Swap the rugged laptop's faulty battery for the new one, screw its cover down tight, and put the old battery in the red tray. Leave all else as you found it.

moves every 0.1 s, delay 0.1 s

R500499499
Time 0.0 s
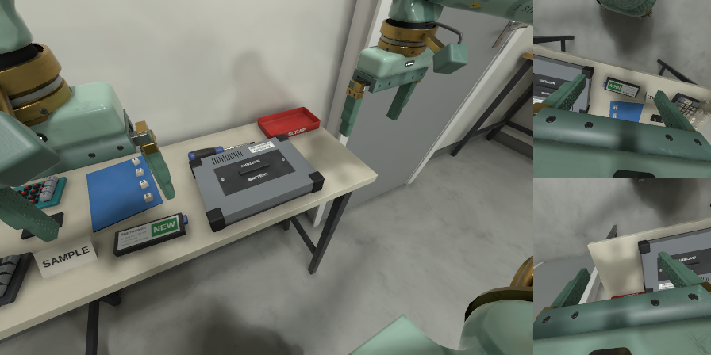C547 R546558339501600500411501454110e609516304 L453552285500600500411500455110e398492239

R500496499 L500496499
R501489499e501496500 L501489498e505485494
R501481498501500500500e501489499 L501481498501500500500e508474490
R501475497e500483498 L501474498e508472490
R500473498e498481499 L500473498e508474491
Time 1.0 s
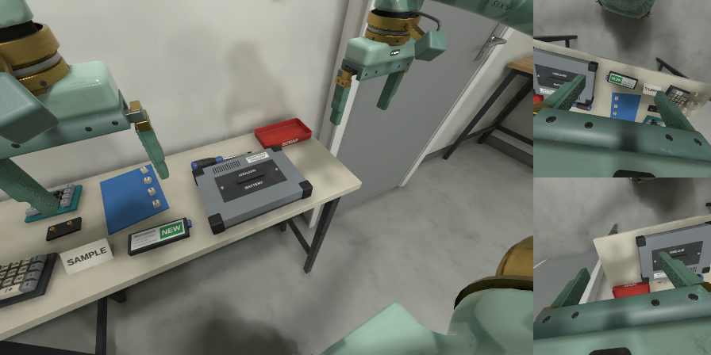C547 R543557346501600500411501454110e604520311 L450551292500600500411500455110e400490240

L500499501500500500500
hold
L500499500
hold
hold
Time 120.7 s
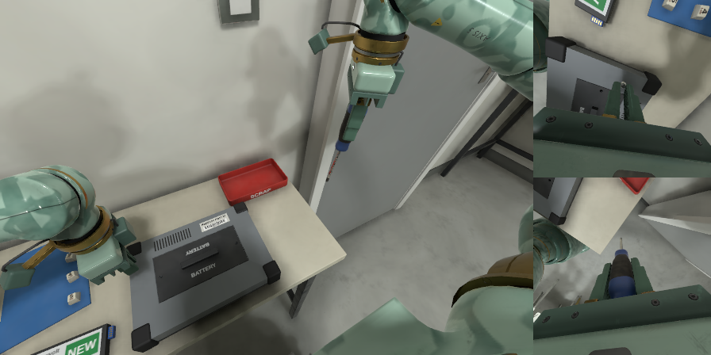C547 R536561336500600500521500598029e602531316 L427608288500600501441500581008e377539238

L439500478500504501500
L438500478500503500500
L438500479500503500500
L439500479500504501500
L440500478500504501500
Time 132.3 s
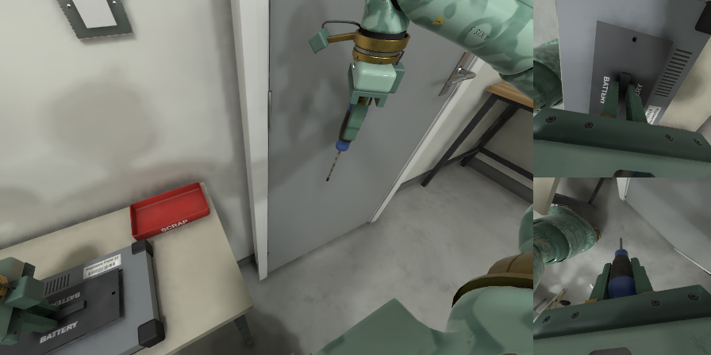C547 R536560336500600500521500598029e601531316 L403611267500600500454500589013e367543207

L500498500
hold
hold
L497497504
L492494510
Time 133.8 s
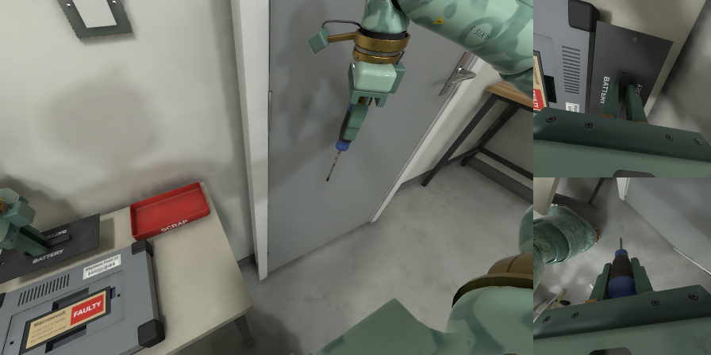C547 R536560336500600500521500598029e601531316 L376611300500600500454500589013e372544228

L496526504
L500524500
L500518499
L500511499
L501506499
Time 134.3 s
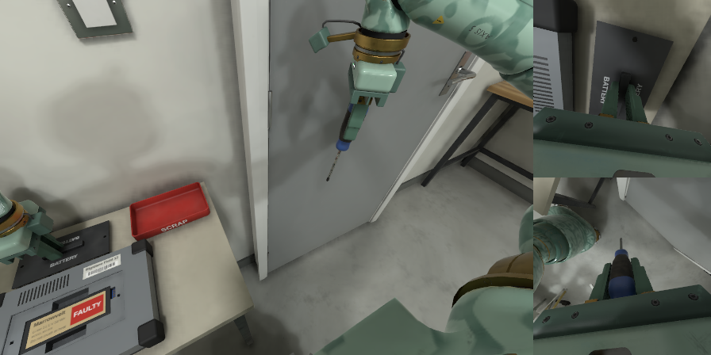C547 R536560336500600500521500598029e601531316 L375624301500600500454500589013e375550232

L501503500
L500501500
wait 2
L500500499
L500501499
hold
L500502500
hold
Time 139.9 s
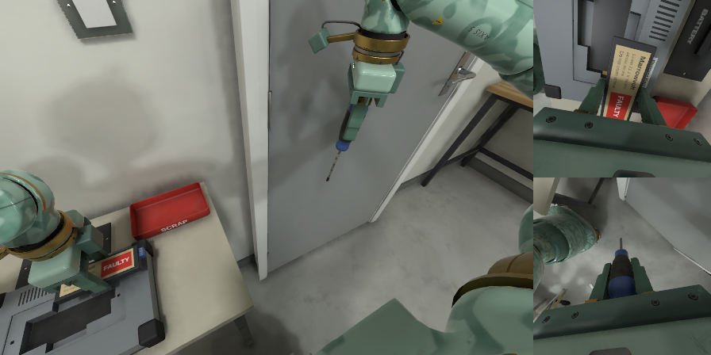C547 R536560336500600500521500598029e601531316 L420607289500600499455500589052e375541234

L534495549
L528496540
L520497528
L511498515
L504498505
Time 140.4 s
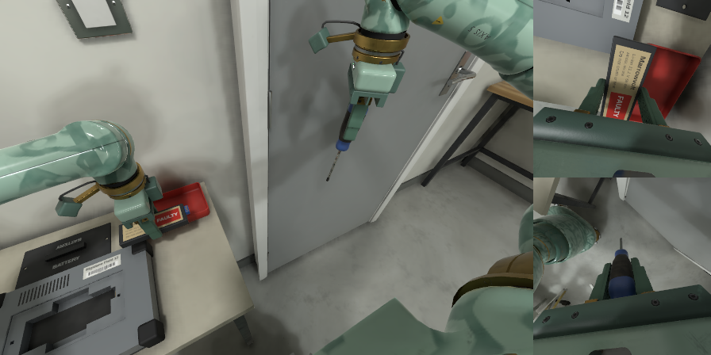C547 R536561336500600500521500598029e601531316 L436606312500600499455500589052e391541257

L500499500
hold
hold
hold
L498500507
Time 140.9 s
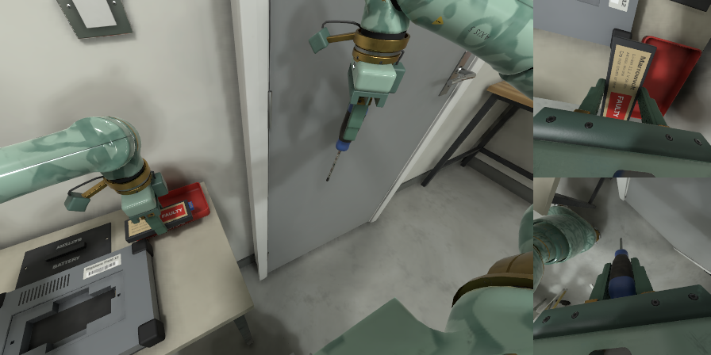C547 R536561336500600500521500598029e601531316 L437606314500600500455500589052e393541258

L495502516
L492505527
L489508535
L489513533
L491518526
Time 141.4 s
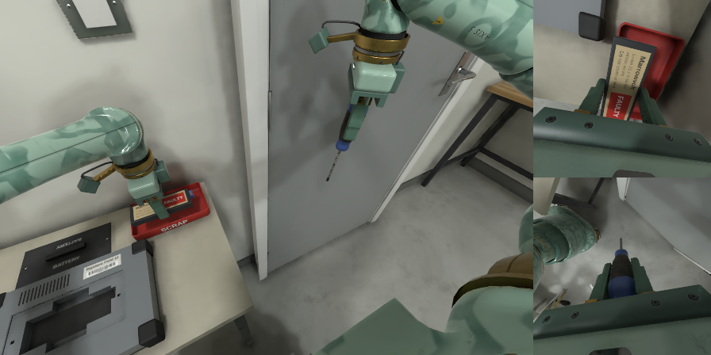C547 R536561336500600500521500598029e601531316 L432610327500600499455501589052e399544263

L495523515
L498525506
L499521501
L500515499
L500509499
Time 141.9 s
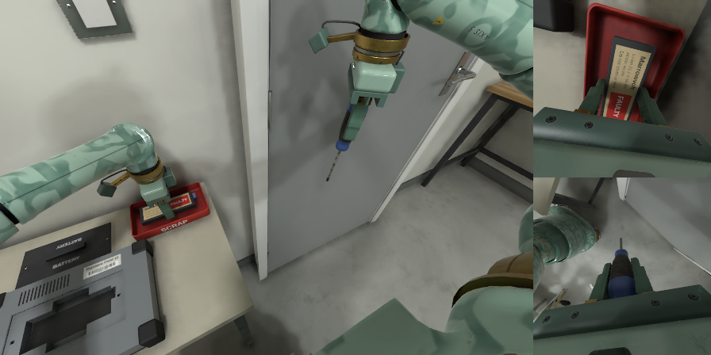C547 R536560336500600500521500598029e601531316 L431622332500600499455500589052e406553266

L500504500
hold
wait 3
L500499499
L500500499
hold
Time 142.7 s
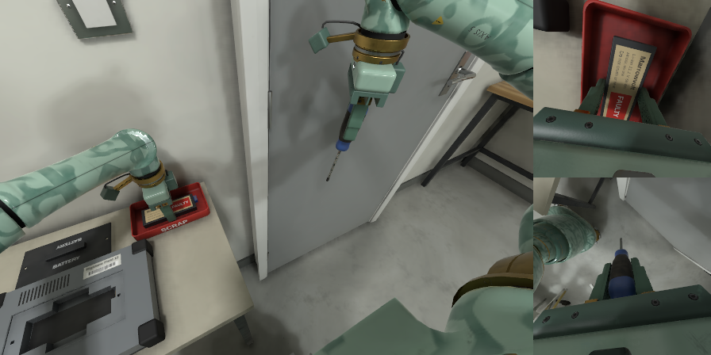C547 R536561336500600500521500598029e601531316 L430624332500600500455500589052e407554266

L500500499
hold
hold
L500501499500500501510
L500501499500500501506
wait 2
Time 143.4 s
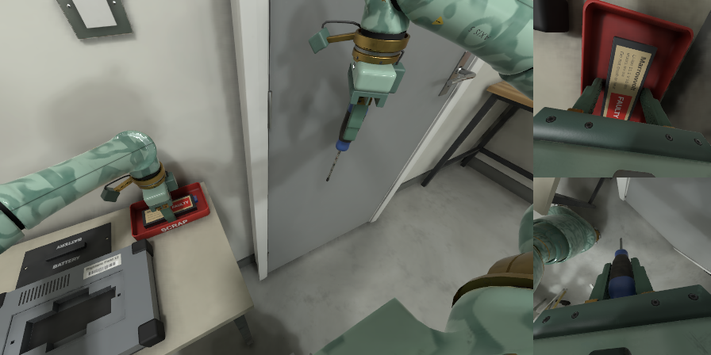C547 R536561336500600500521500598029e601531316 L430625332500600500454500589058e407555266

L500496500e500494501
L500489499
L498480496
L494473491
L487471482
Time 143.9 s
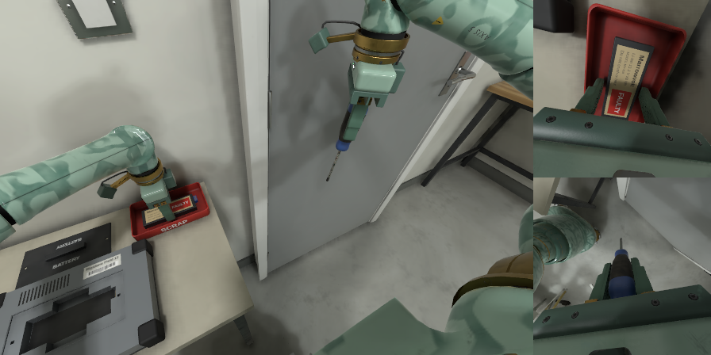C547 R536561336500600500521500598029e601531316 L430621332499600500454500589058e405551266

L478477469
L470485458499501499500
L464493452
L462498449499501500500
L462500449499501500500
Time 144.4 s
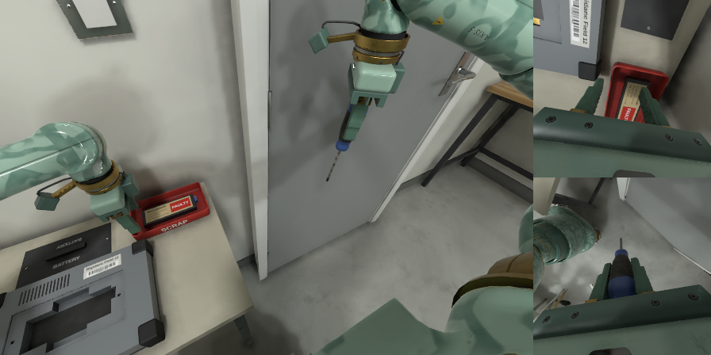C547 R536561336500600500521500598029e601531316 L417610314500600501455499589058e386544250

L462500449499501500500
L462501448499501500500
L462501448499501500500
L462500449499501500500
L462500449499501500500
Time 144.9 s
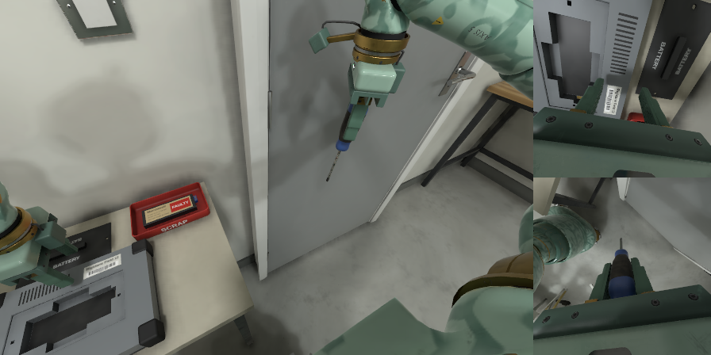C547 R536561336500600500521500598029e602531316 L397610286499600501457499590058e370544220

L462501449
L461501449500501500500
L461500449500502500500
L462500449
L462500449499501500500
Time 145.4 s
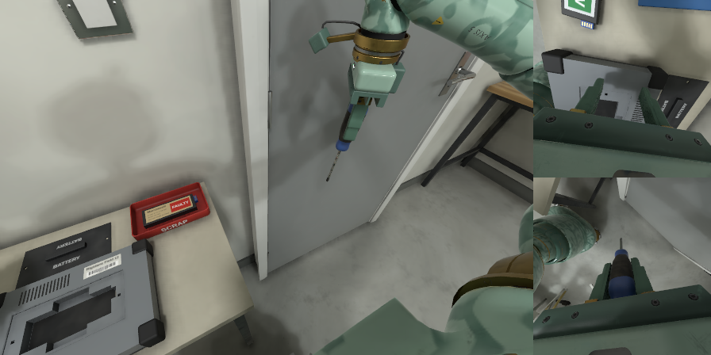C547 R536561336500600500521500598029e602531316 L376610258500600501459499591058e368542187

L463500452
L466501455500501500500
L472502463
L481503475
L490502486
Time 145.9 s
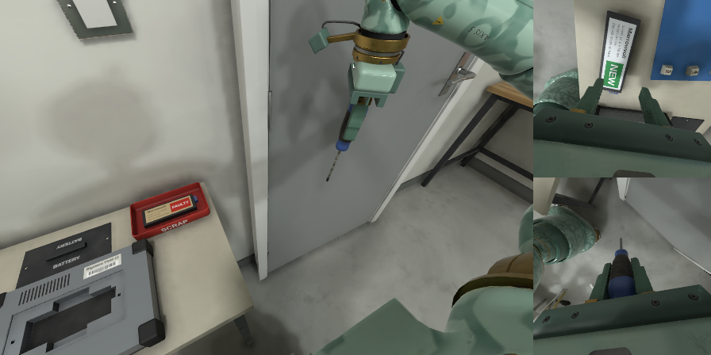C547 R536560336500600500521500598029e601531316 L357610233500600500461500592058e375539165

hold
hold
hold
L499505498500500501510
L499511496
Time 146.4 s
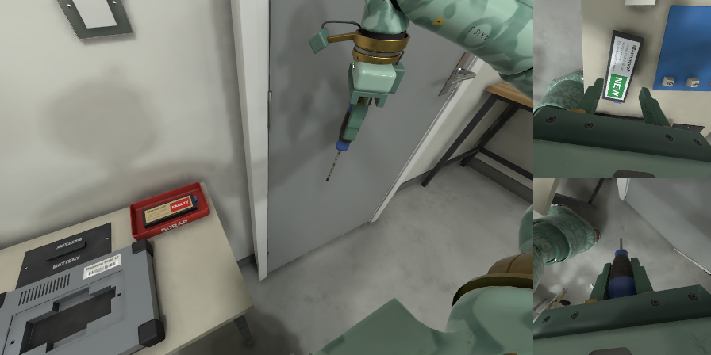C547 R536561336500600500521500598029e601531316 L355611229500600500461500592058e376538163

L498518495
L498523496
L499522498
L500518499
L500512500
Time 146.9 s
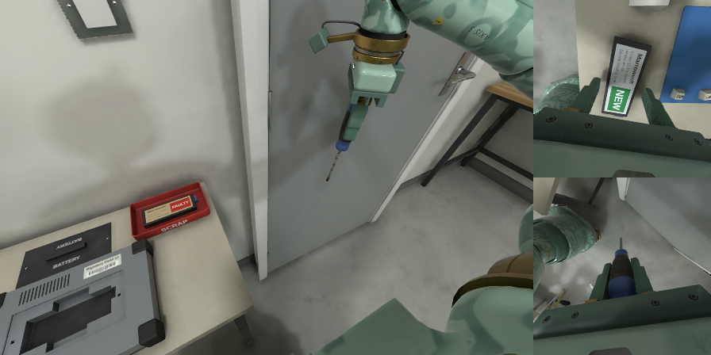C547 R536560336500600500521500598029e602531316 L354621227500600500461500592068e376539164

L500506500
hold
hold
L501500500
hold
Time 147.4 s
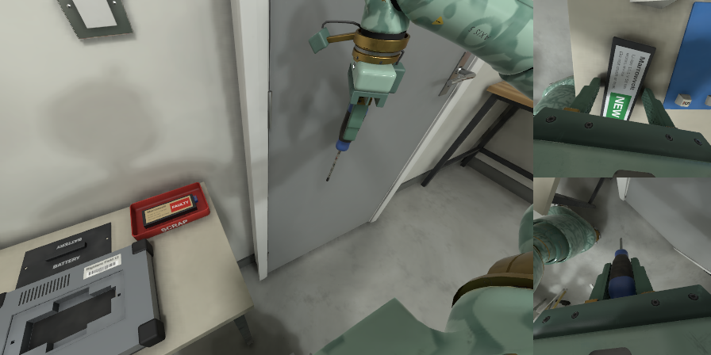C547 R536561336500600500521500598029e601531316 L354624227499600500461500592068e375540165

L500500499500500500460
L500499499500500500460
L500499500500500500460
L500499500500500500490
L500498500500500500490
L500494500500500500490
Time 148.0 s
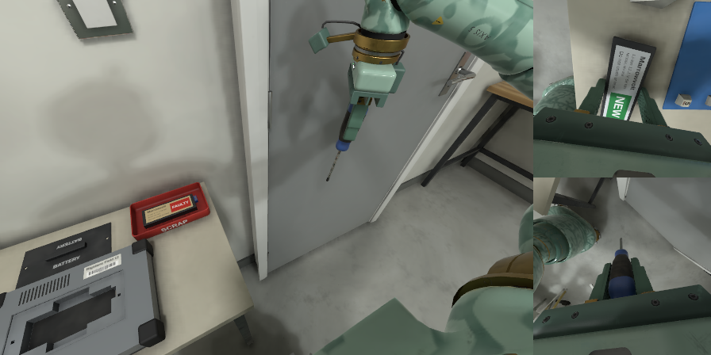C547 R536560336500600500521500598029e601531316 L354625227499600500461500592052e375540165

L501488500
L501479499
L503472501
L510471507
L518474513
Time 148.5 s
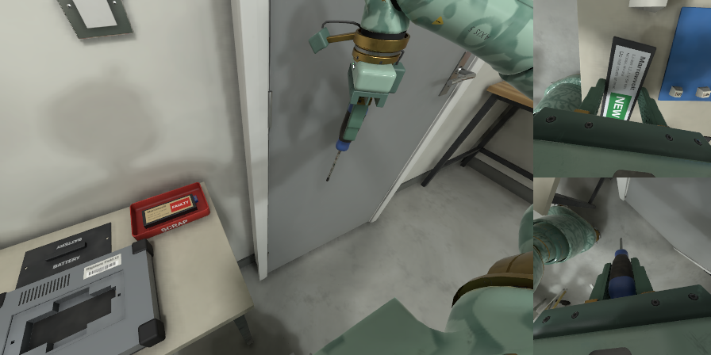C547 R536560336500600500521500598029e602531316 L354616227499600500461500592052e376538163

L530482522500499499500
L540490530
L545495534500499500500
L547498536500498500500
L548499535500498499500
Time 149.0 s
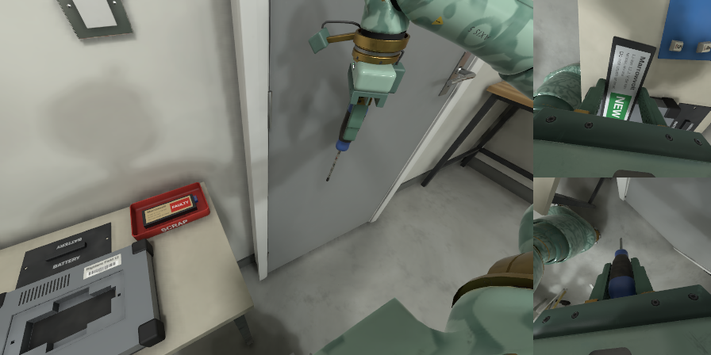C547 R536561336500600500521500598029e601531316 L371608241499600500460500591052e373540170

L547499535500498499500e489509545
L547499535500498499500
L546499534500498500500
L540502530
L532505524500499500500
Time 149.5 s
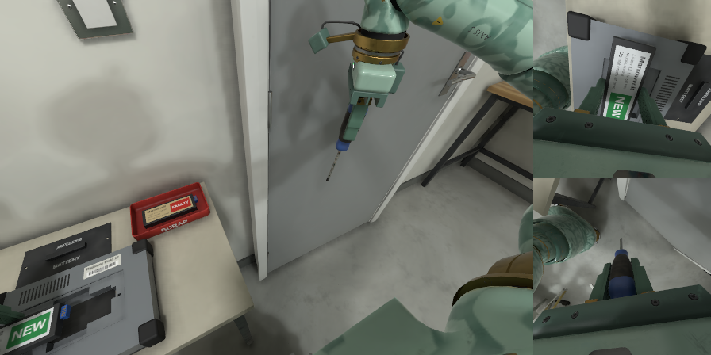C547 R536561336500600500521500598029e601531316 L397609261499600500456500590052e367546197

L520507514500499499500
L509507506
L503504502
hold
hold
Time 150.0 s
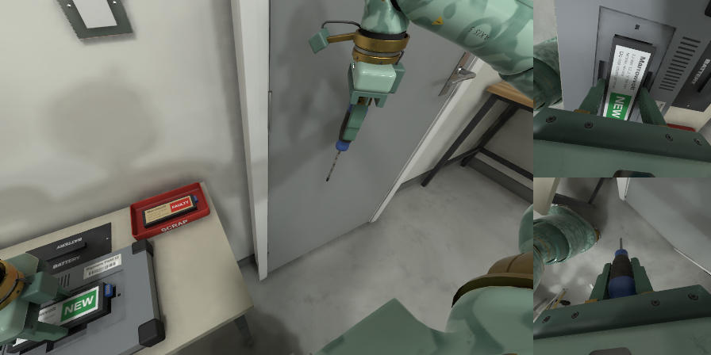C547 R536561336500600500521500598029e602531316 L407612269500600500455500589052e368549209

hold
hold
L499501499500501500500
L498502499
L499502499
L500502499500499500500
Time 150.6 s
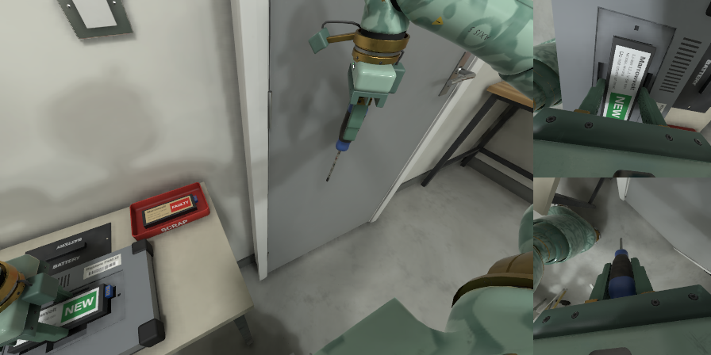C547 R536561336500600500521500598029e601531316 L406613269500600500456500590052e368549209

L500501500500498500500
L500499500
hold
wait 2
L501498500500499500500
hold
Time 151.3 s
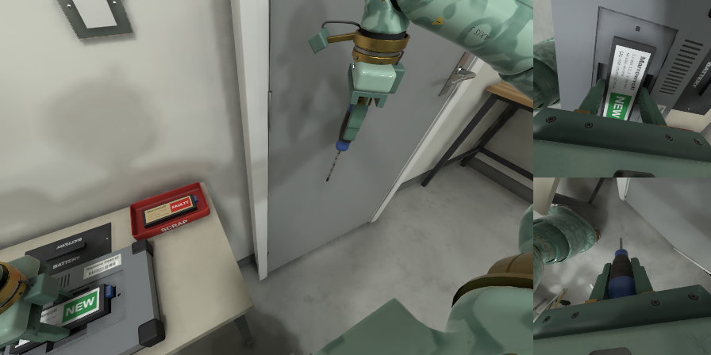C547 R536561336500600500521500598029e601531316 L406614269500600500454500589052e368550209

L500499499500501500500
L500500499501502500500
L500501500
L500502500
L501502499
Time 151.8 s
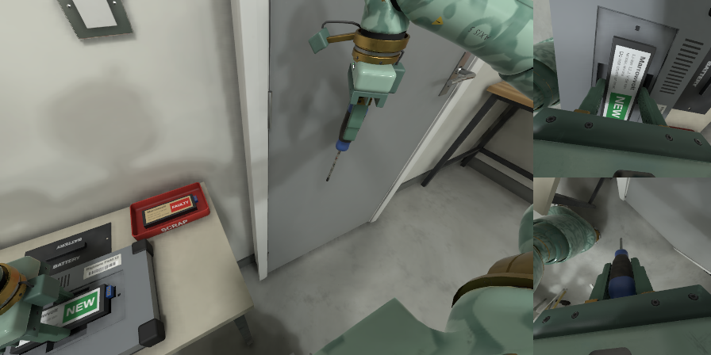C547 R536561336500600500521500598029e601531316 L406614269500600500455500589052e368550208

L501501499
L500501500
hold
L500501500500500501500
hold
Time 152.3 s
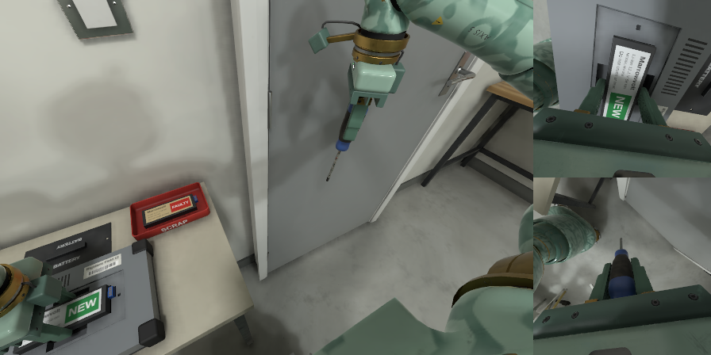C547 R536561336500600500521500598029e601531316 L406616269501600500455500589052e368550209

L500499499
hold
L500499499
L500501500
L500504500
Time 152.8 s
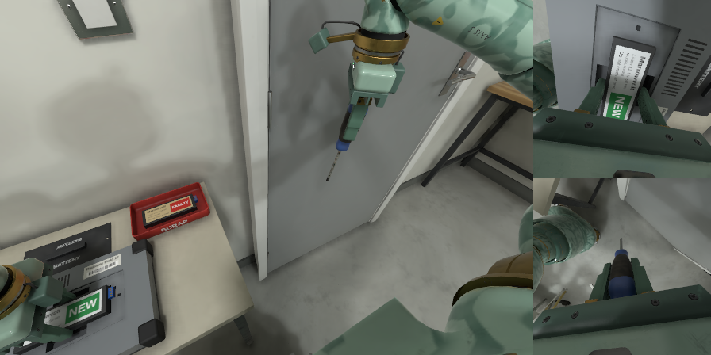C547 R536561336500600500521500598029e601531316 L406616269500600500455500589052e368551209

L500506500
L500508499
L500509499
L501508499
L501506499
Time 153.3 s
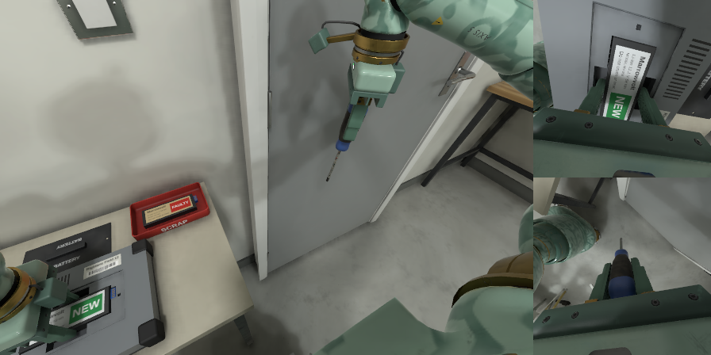C547 R536561336500600500521500598029e601531316 L406619269499600500455499589052e369552209

hold
hold
hold
L500503499499500499510
L500500499499500499506
hold
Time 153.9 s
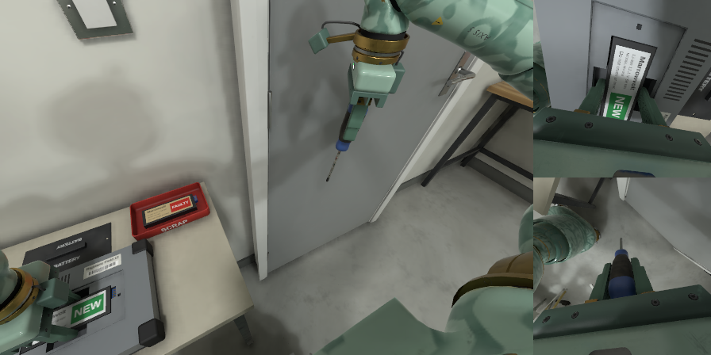C547 R536561336500600500521500598029e601531316 L406620269499600500455499589060e369552209

L500497500
L500494499
L499490500
L495484505
L488480512
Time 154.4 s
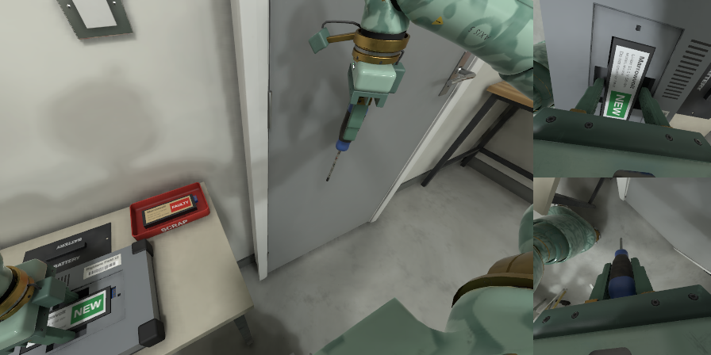C547 R536561336500600500521500598029e601531316 L406617269500600500455500589058e369551209

L478483524
L469488534
L463493540
L460497542501500501500
L461499541
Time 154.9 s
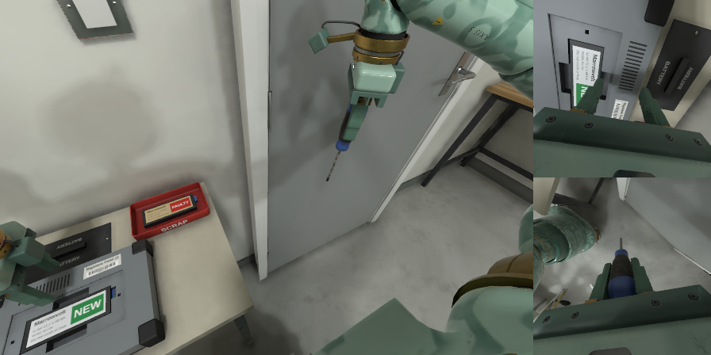C547 R536561336500600500521500598029e601531316 L392610283501600499455501589058e369548216

L464500538
L473501529
L483501517
L492500508
L497500502
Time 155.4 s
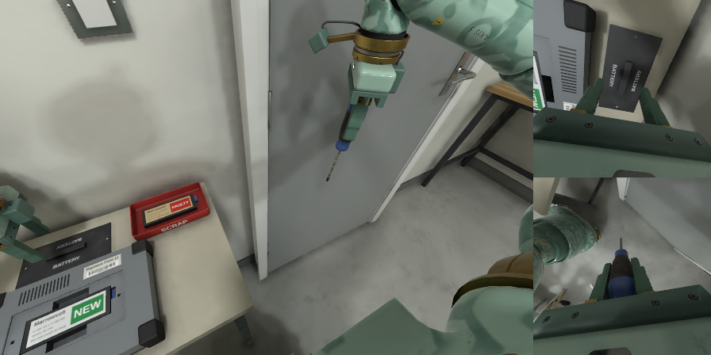C547 R536561336500600500521500598029e601531316 L375610300500600499455501589058e374550229

hold
hold
L501506500500500500472
L501513500
L500520500e502507501
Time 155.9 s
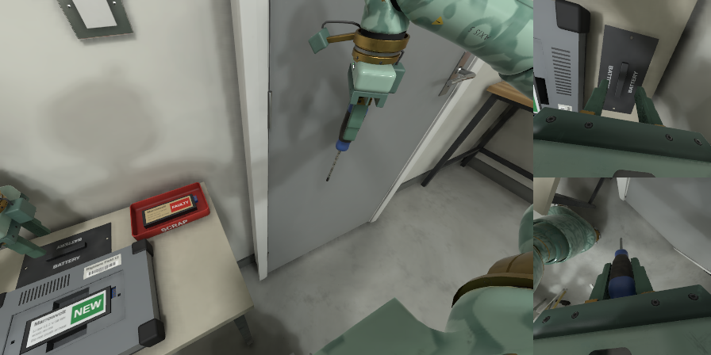C547 R536561336500600500521500598029e601531316 L375612301500600500455500589031e374551230

L500526499e502509501
L500525499
L500520500
L500512500
L500506500
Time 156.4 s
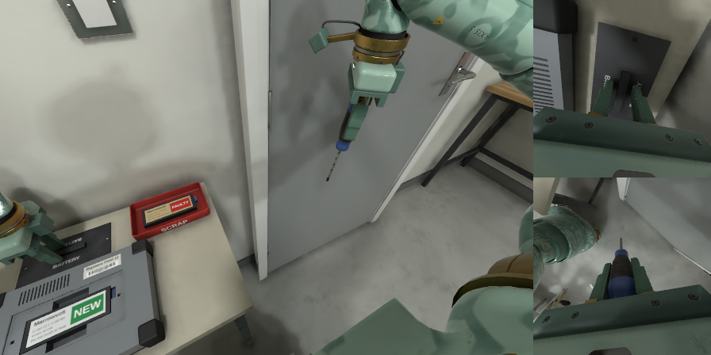C547 R536560336500600500521500598029e601531316 L375624301500600499455501589030e375556231

hold
hold
hold
L500499499500500500470
hold
hold
